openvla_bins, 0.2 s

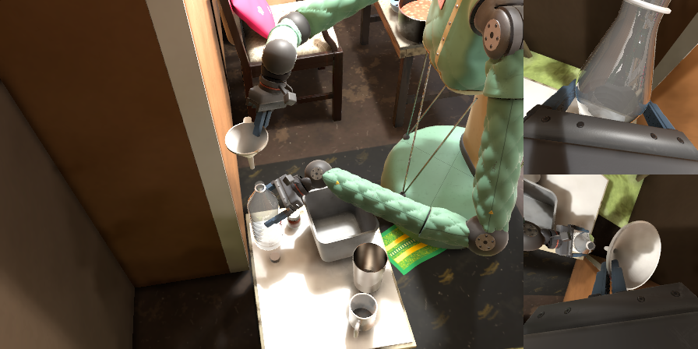R -7 -117 1374, -24 85 47, -67 20 -72, 6. L 4 110 1614, -82 53 20, -31 -71 63, 104. Camera 1866, -10 -63 -77

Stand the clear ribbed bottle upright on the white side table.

128 128 128 128 128 128 14 128 129 129 128 128 128 240
